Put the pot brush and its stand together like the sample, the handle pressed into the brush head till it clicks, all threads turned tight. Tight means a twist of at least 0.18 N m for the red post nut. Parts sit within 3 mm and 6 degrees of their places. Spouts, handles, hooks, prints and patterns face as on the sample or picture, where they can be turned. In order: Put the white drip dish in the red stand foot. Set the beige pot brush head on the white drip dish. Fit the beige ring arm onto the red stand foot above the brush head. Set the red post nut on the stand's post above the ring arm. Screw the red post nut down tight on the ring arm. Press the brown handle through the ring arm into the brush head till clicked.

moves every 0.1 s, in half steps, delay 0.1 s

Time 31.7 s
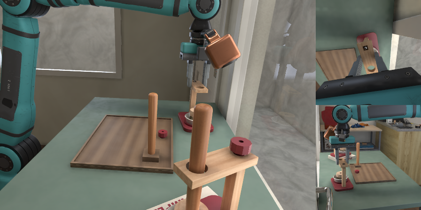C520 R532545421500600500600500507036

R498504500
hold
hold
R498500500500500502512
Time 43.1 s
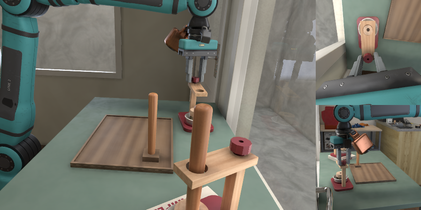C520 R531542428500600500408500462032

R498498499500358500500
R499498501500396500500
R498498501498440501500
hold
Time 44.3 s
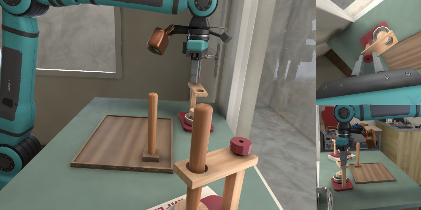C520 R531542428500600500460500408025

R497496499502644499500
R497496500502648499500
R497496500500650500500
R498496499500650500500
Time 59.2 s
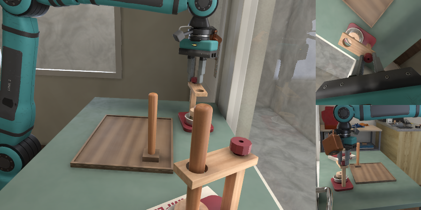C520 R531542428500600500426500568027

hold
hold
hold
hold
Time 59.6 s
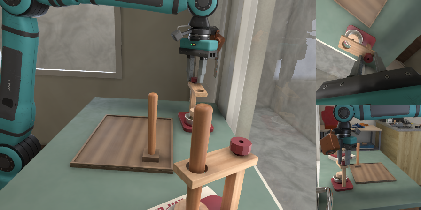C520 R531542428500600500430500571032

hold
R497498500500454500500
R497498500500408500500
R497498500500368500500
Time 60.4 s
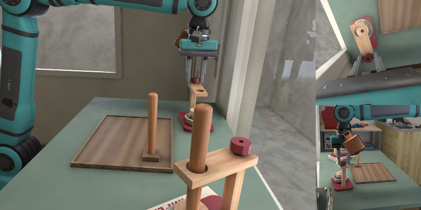C520 R531542428500600500400500492032

R498498500500350500500
R498498499500350500500
R500498500500358500500
R499496501500394500500
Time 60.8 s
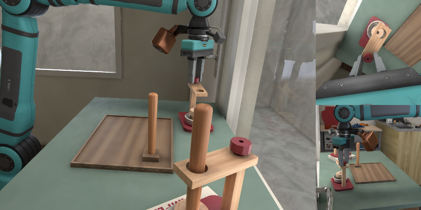C520 R531542428500600501438501421032

R498496501
hold
R498498501498494501489
hold
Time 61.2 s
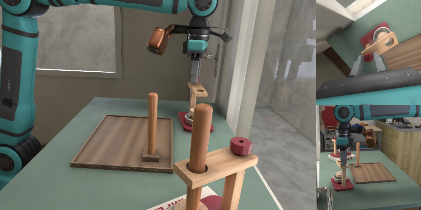C520 R531542428500600501470501405032

hold
hold
R498498501500508500500
R498498501500546500496
R498498501500592500500
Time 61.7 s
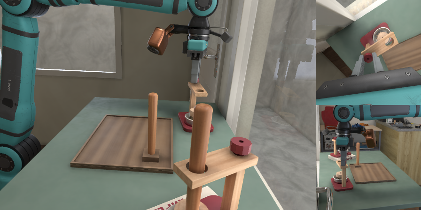C520 R531542428500600500470500405024

R498498501500628500500
R497498499500644500500
R497498500502648499500
R497498500501650498500
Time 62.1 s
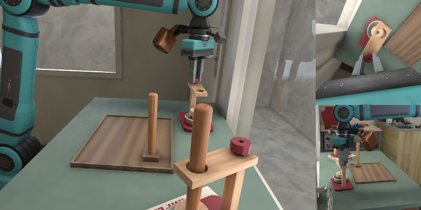C520 R531542428500600500423500436024

R498498499500650500500
R498498499500650500500
R498498500500650500500
R498498500500642500500
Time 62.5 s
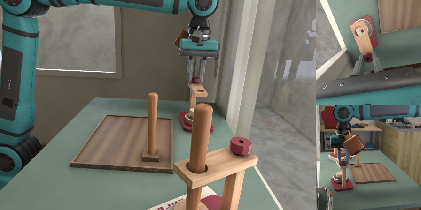C520 R531542428500600500401500512023

R497498499500604500500
R497498499500560500510
R497498500499524498509
hold
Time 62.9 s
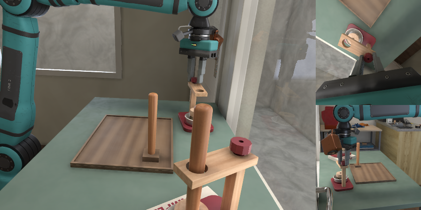C520 R531542428500600500428500569033

hold
R497496500500492500500
R497498500500454500500
R497498500500408500500
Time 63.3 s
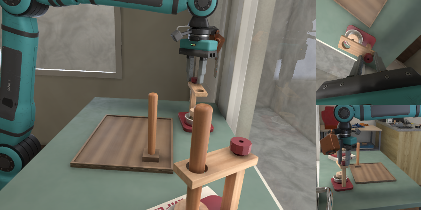C520 R531542428500600500430500571032

R499498501500372500500
R498496501500356500500
R500496500500352500500
R498498500500350500500
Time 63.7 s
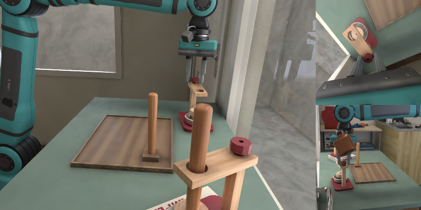C520 R531542428500600500403500522032

R498498500500350500500
R498498500500350500500
R498498499499350502500
R498498499497356501500
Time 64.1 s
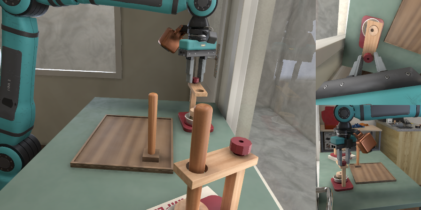C520 R531542428501600501417501444032

R499498501499394501500
hold
R498496501500478500500
R498498501500494500489
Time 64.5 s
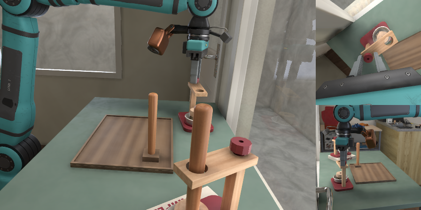C520 R531542428500600500468500405032

hold
hold
R498498501500500500494
R498498501500508500500
R498498501500546500500
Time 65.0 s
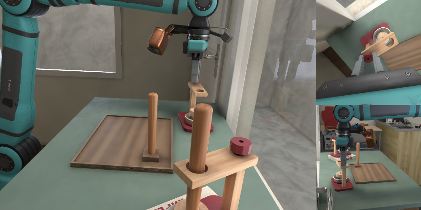C520 R531542428500600500470500404025

R498498501500592500500
R498498501500628500500
R497498499500644500500
R497498500500648500500
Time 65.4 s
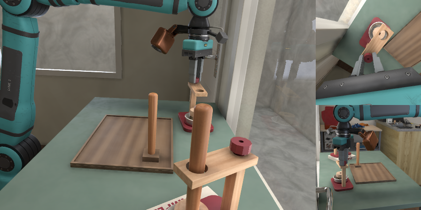C520 R531542428500600500430500428025

R497498500500650500500
R497498501500650500500
R498498499500650500500
R498498500500650500500
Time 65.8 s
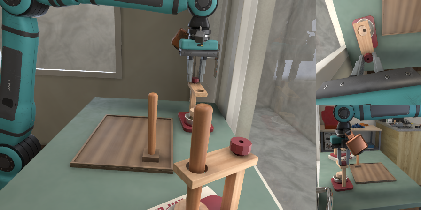C520 R531542428500600500400500502025

R498498500500642500500
R498498501500604500500
R497498499500560500510
R497498500500524500507
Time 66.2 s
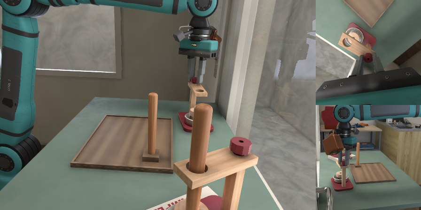C520 R531542428500600500426500567027

R497496500500500500500
R497496500500456500500
R499496501500408500500
R499498501500372500500
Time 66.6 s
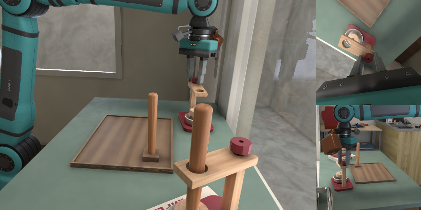C520 R531542428500600500423500564032

R498498501500356500500
R498498501500352500500
R498498500500350500500
R498498500500348500500
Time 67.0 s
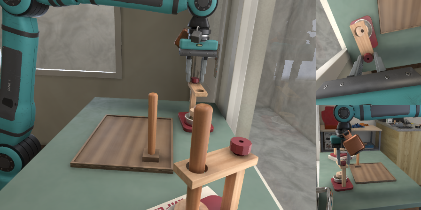C520 R531542428500600500400500492032

R498498500500348500500
R498498499500348500500
R498498499500358500500
R497498500500396500500
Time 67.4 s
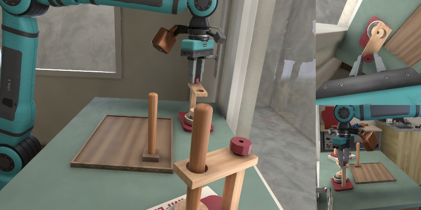C520 R531542428500600501439501421032

R498496501498440501500
R498496501
R498496501498494501489
hold
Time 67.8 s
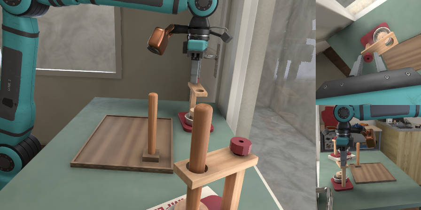C520 R531542428500600500471500404032

hold
R498498501
hold
hold
R498498501499508498500
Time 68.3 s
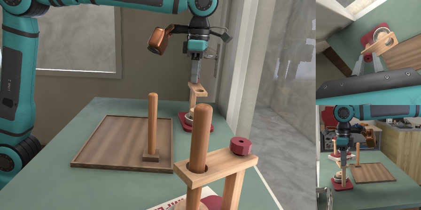C520 R531542428500600500470500405024

R498498501499546498496
R498498501500590500500
R498498501500626500500
R497498499502644499500
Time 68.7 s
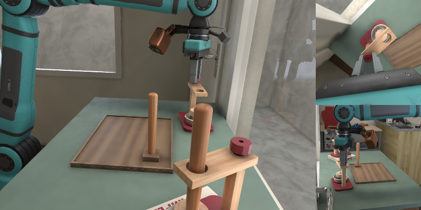C520 R531542428500600500445500416024

R497498500502648499500
R497498500501650498500
R498498499500650500500
R498498499500650500500
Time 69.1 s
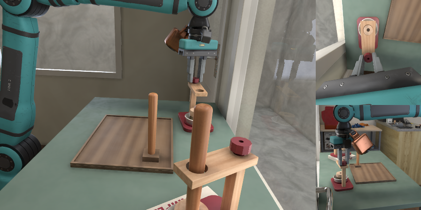C520 R531542428500600500402500481024

R498498500500650500500
R498498500500644498500
R497498499499606498500
R497498499500560500510
